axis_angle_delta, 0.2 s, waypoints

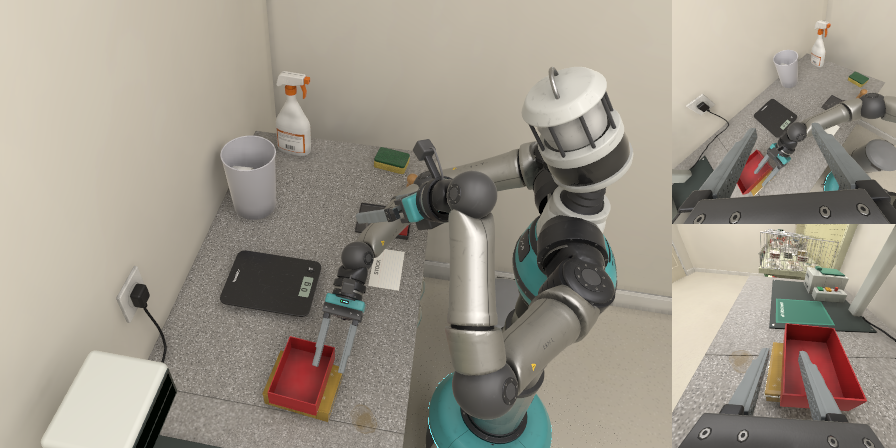R 438 257 95, 9 88 -46, 100 -9 2, 43. L 368 126 427, 57 -46 -68, -68 -73 -9, 80. Camera 314 850 1152, 13 -67 -73, -98 -19 1

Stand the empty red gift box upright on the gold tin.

right position: -0.2 -4.1 5.0; rotation: -0.90 0.42 -0.09 0.8; gripper: 8.0
left position: 0.0 -0.1 0.0
